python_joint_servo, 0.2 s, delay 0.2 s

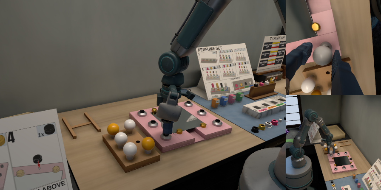R joints -26 23 127 0 29 -36, 406 182 80, 0 0 -100, -88 47 0, 54. Torso joints 114. Base. Camera -196 572 514, 83 -40 -39, -42 -91 4
arm.servo_j([-0.451, 0.408, 2.223, 0.002, 0.503, -0.637])
arm.gripper.move(0.054)
torso.move(0.114)
base.move(0.000, 0.000, 0.000)

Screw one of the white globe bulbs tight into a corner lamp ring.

arm.servo_j([-0.392, 0.396, 2.248, 0.014, 0.496, -1.702])
